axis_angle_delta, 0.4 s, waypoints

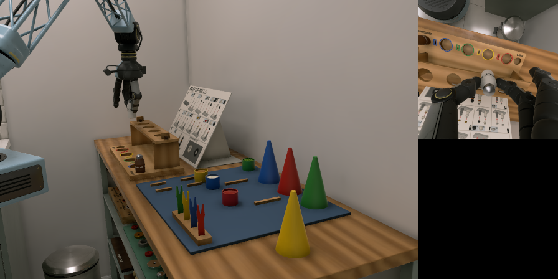R 767 258 216, 1 5 -100, 36 93 5, 27, tips 0 -26 175, 30 95 176, 0 24 177, -30 95 176. Base. Camera -261 -901 411, 78 59 -22, 60 -80 -4

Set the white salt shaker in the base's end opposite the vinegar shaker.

position: 2.8 11.3 -4.1; rotation: 0.04 -0.03 -1.00 6.8; gripper: 1.3; thumb: 0.0 1.0 -0.4; index: 0.0 0.0 0.0; middle: 0.0 -1.6 -0.6; ring: 0.0 0.0 0.0
base: 0.0 0.0 0.0
